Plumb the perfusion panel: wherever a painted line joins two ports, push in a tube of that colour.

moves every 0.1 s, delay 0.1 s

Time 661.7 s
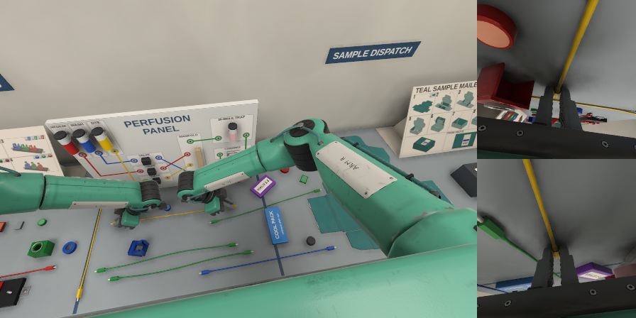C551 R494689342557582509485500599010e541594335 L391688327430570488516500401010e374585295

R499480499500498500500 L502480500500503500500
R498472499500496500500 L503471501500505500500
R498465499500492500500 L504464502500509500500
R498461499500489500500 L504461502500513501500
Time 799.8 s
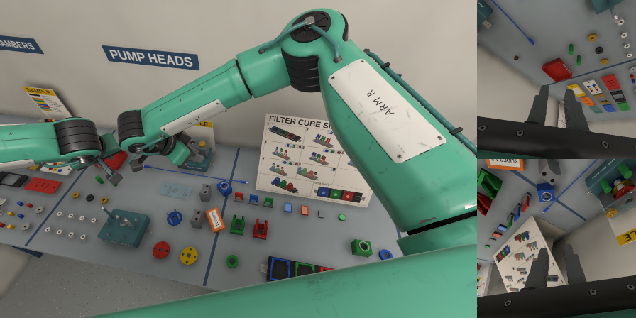C551 R474634354547582533442501581022e532546339 L400632356465583543423501436022e353548276

R530532516500515500500 L501532533499488500500
R530531515500515500500 L501531532500488500500
R529530514501515499500 L501530530501488500500
R527528513501514499500 L501528529500489499500
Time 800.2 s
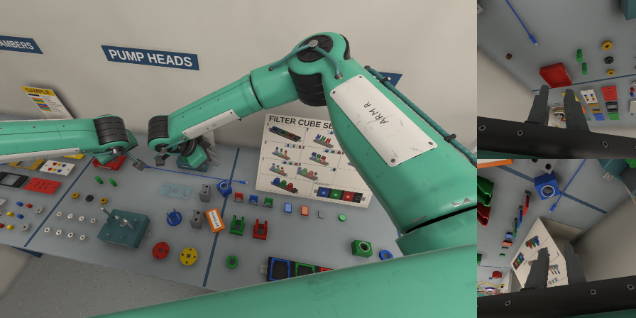C551 R486647361554581522461501592022e537555341 L400646369458584535436500423022e363556290

R526527513501513500500 L501527528500490499500e528518528
R525525513500513500500 L501525527500490500500e528518525
R524524512500512500500 L502524526500490500500
R522523511501512500500 L501523523500491500500
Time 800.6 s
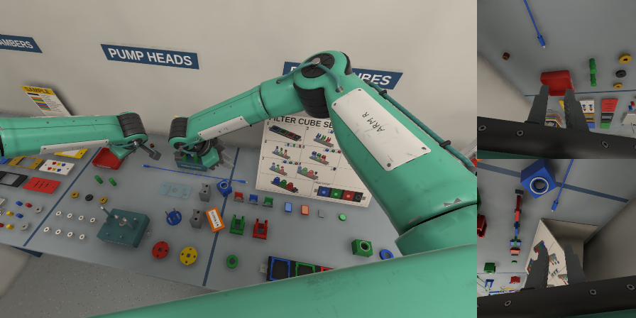C551 R495657366557581513477501597022e541563342 L400655380455584529447500415022e374564300

R520526508501512500500 L501525520500491500500
R515526506501513500500 L501526515500490500500
R511528504500513500500 L501528510500489500500
R506530501500512500500 L500529505500491500500
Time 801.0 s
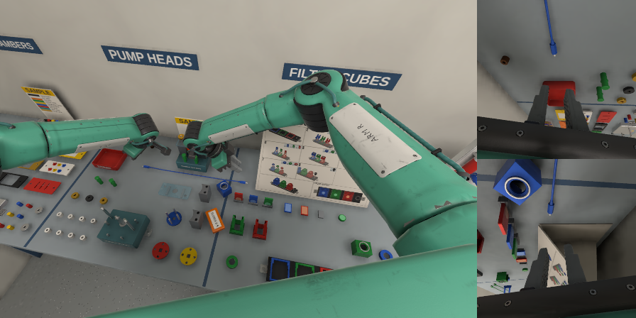C551 R502670369559580501498501600022e542573341 L399669387451585520462500408022e385574306

R503528499501509500500 L500528501500493500500
R502521498501506500500 L500521499501495500500
R501513499 L501513498
R501506499
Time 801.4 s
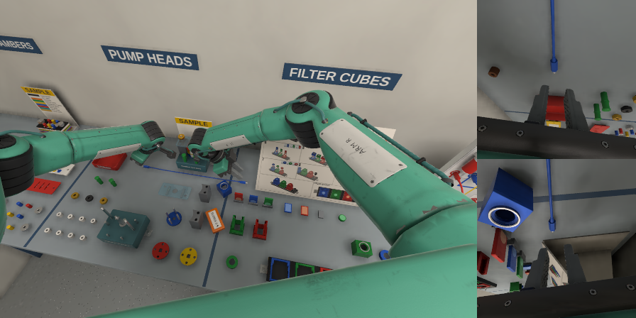C551 R502678369559580497506500600022e540581339 L399677387450585518467500406022e390581308

L501501499
R501499499
L501499499
hold
hold
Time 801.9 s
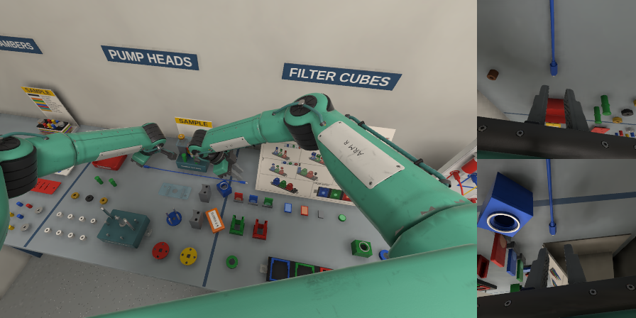C551 R502679369559580497505500600022e539581339 L399678388450585518467500406022e390581308

hold
L500498499
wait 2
L501498499
hold
R502502499 L501501500
R503506498500501500500 L502506501
R503513497 L503512503
R504519498500501500500 L502518504499499500500
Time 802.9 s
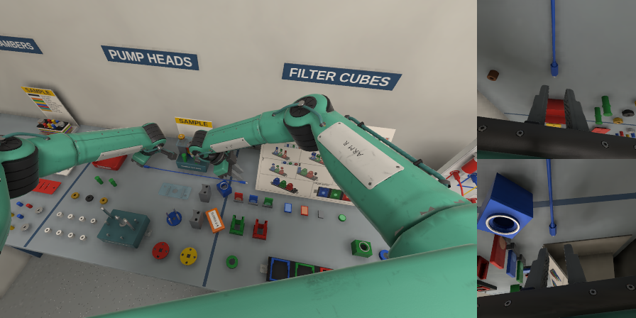C551 R502682369559580496506500600022e539583338 L399680389450585518467500406022e392583308

R503520498500501500500 L502520503
R502517498 L502517500
R501511498 L501511499
R501506498 L500506498
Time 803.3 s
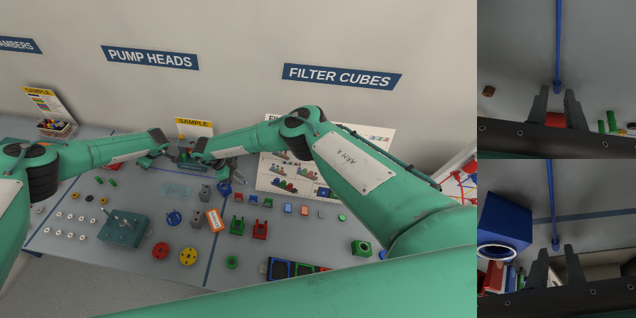C551 R503689368560580495507500600022e537589335 L400687389450585516468499405022e398589309

R501502500 L500502499
hold
R500500499
hold
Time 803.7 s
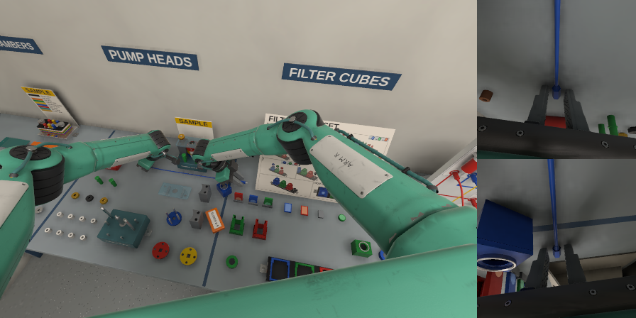C551 R503690369559580496507500600022e536590336 L400688390450585517468500405022e398589309

hold
hold
R501499500500500500478 L501500499500500500478
L501499499
R501499499
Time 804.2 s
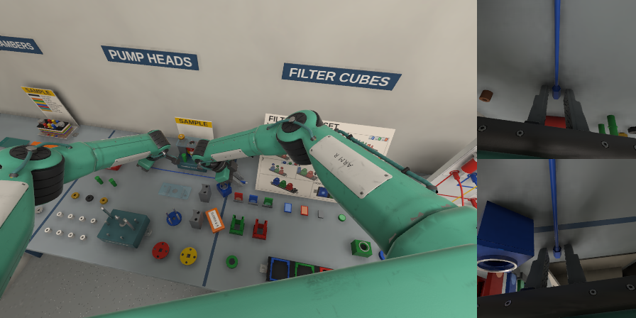C551 R503690369559580496507500600011e536590335 L400688390450585517468500405011e398589309

hold
hold
hold
hold
R501496499 L500496498
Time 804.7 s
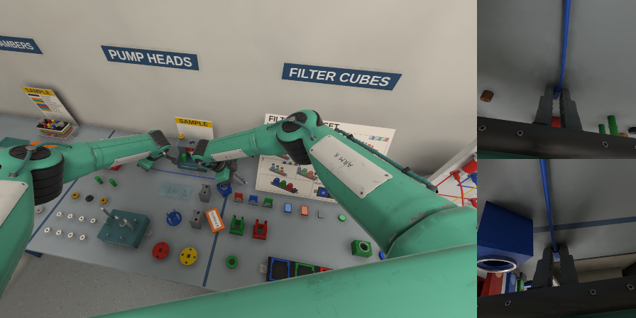C551 R503690369559580496507500600010e536590335 L400688390450585517468500405010e398589309

R500492499 L501492498
R499485499501499501500 L502484499500501500500
R499478500501497502500 L503478499
R498471500502495503500 L503471499500502500500
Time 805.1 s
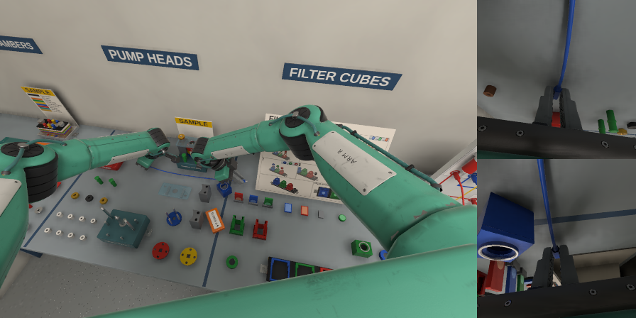C551 R502683369558581498504499600010e539585337 L401682389450585517467500406010e395585309

R497467500502494503500 L504465498500502500500
R495463500503492504500 L504460496500503500500
R495460501503490505500 L504457495500504500500
R494458500503488506500 L503454493500504500500
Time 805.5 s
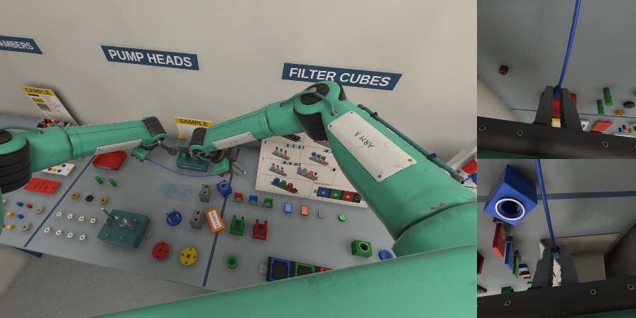C551 R500670369553584508493495600010e546572342 L402667388451585520462500407010e387575307

R494456500504488507500 L502451492500504500500
R493454499504487507500 L502448491500505500500
R493452498504487507500 L502445490500505500500
R492451498505486507500e519461500 L502443489499505501500
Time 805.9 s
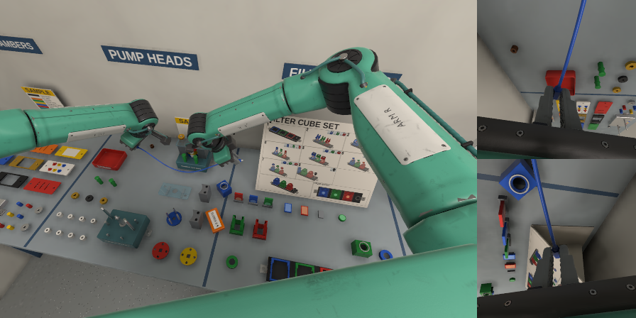C551 R497648369539589523474487596010e555556344 L402643385453585524455500411010e378561303

R492450499505486507500 L501443488499505501500e486466489
R492449498505486507500 L501443489500505500500
R492448498504486508500 L502442489500505500500
R492449497504485508500 L502443489499505500500
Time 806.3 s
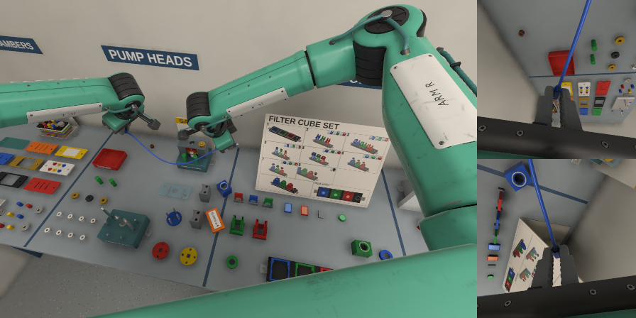C551 R493630369525590535458477588010e564540343 L403622381454585527449500414010e371547297

R492449498505486507500 L502441489500505500500
R492449498505486507500 L502442489500505500500
R491448497505486508500 L502442489500505500500
R492449497505486508500 L501444489499505501500
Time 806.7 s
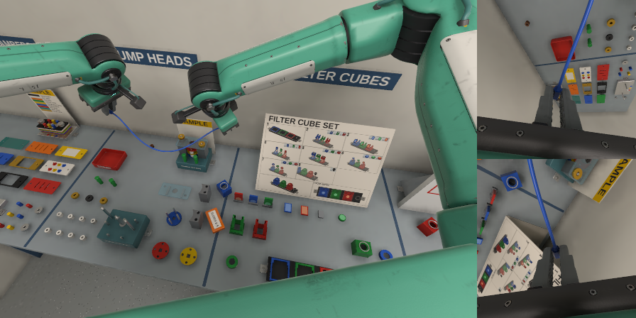C551 R489608368506589545444466576010e574529339 L403598376457585530443500418010e367536291

R493452497504487507500 L502446489500505501500
R494459498504488506500 L502454491500504500500e498480490
R495467498503490505500 L502463493500503500500e499484492
R496476498502494503500 L501474495500502500500e501489496
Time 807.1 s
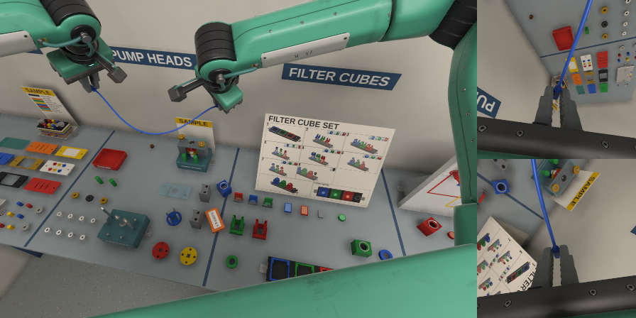C551 R486591368490586550435456563010e582523336 L404578373458585533438500422010e365527286

R498485498501496502500 L501483496500502500500
R499492499501498501500 L500491498
hold
hold
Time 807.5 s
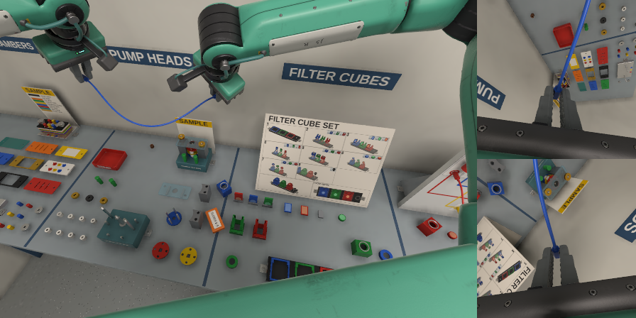C551 R485587368487585550434455560010e584521335 L404574372459585533436500423010e364526284

hold
hold
hold
L502500498
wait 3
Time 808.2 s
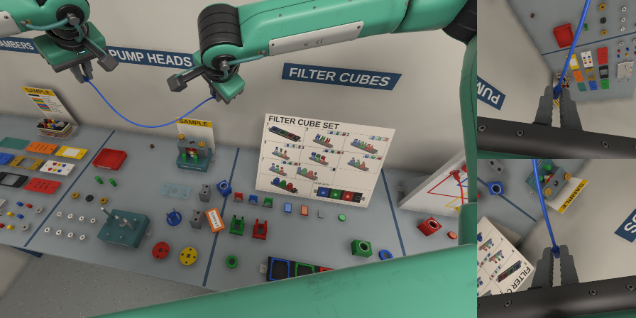C551 R485587368487585550434455560010e584521335 L404574372459585533436500423010e364526284

B500499499
B499495497
B499489495
L503498499 B498482492
B497476488
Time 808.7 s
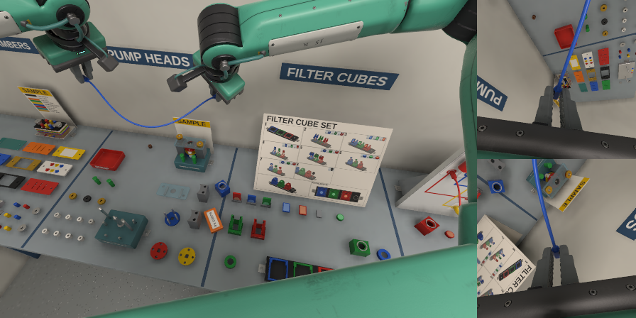C551 R486587368487586550434455560010e585521335 L404575372459585533436500423010e366526284

B496471485
B496465483
B495460480
B494455477
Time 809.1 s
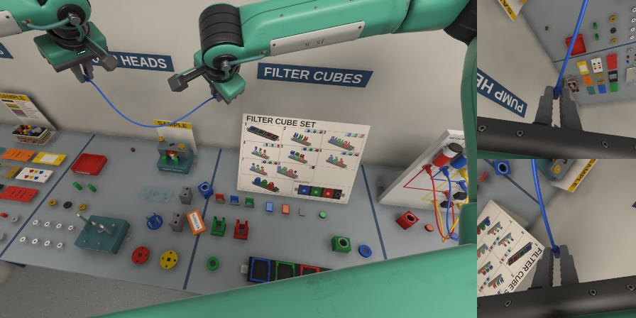C551 R486587368487586550434455560010e585521335 L404574372459585533436500423010e365526284

B493451475
B493446473
B492441470
B491438468
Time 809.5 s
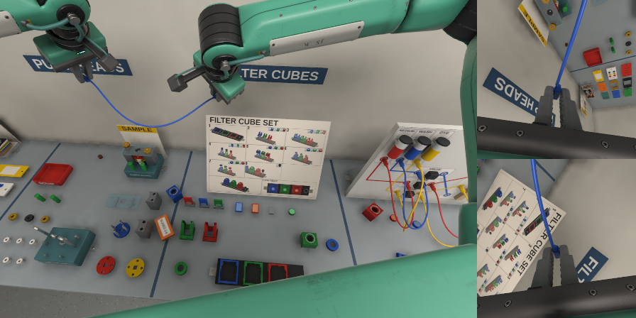C551 R486587368487586550434455560010e585521335 L404575372459585533436500423010e365526284

B490435467
B490432465
B490429464
B490427463
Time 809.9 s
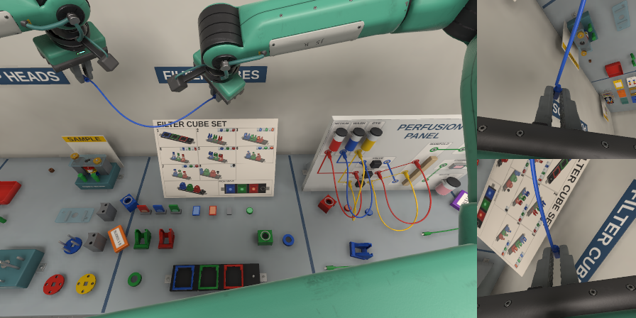C551 R485587368487585550434455560010e584521335 L404574372459585533436500423010e365526284

B489426463
B489425462
B489425462
B489425462
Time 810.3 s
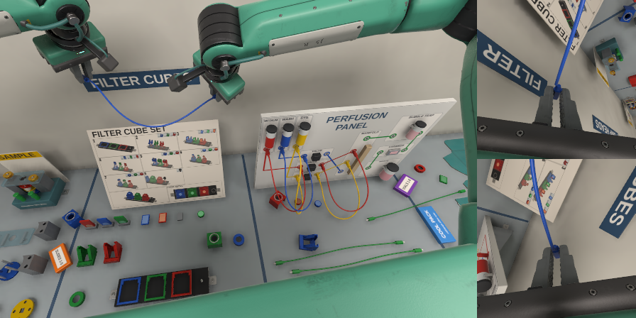C551 R485587367487586550434455560010e584521334 L404574372459585533436499423010e364526284

B489425462
B489426462
B489428463
B490430464
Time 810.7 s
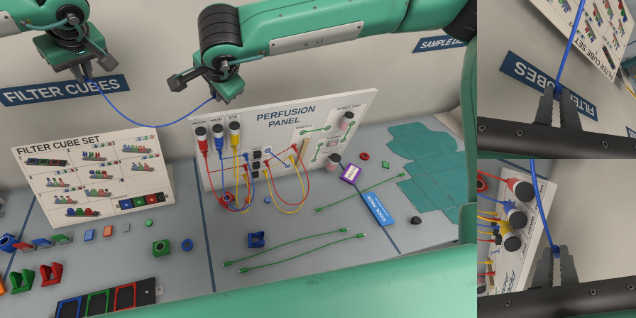C551 R485587367487586550434455560010e583521334 L404574372459585533436499423010e364526284

B490432466
B491434467
B491438469
B492442470
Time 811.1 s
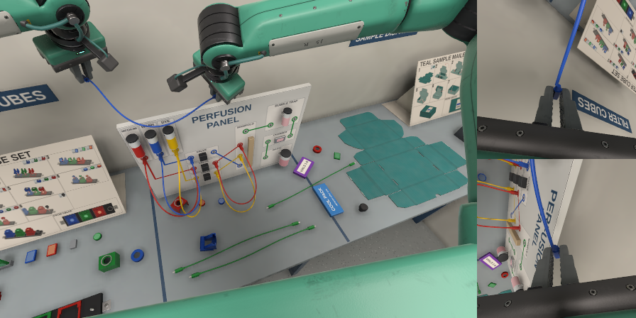C551 R485587368487585550434455560010e583521335 L404574372459585533436499423010e364526284

B492446472
B494450475
B494455478
B495460480
